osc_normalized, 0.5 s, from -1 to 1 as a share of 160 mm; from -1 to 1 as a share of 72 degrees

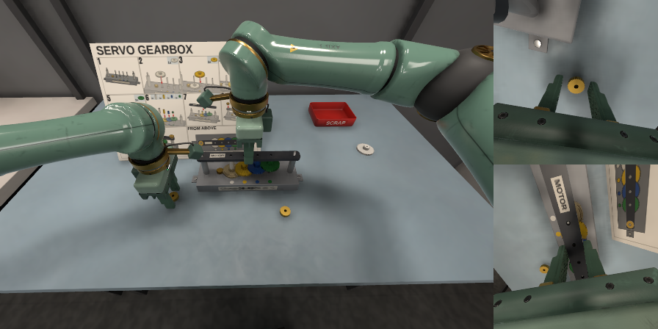R 521 -58 97, 0 0 -100, 99 -12 0, 25. L 484 138 15, -1 0 -100, -99 12 1, 41. Base. Head -8 49. Camera 215 -11 415, 65 -9 -75, -14 -99 0

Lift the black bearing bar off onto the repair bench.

[-0.046, 0.008, 0.196, 0.000, 0.000, 0.000, 0.99, 0.003, 0.002, 0.248, 0.000, 0.000, 0.000, 0.52, 0.000, 0.000, 0.000, 0.000, 0.000]
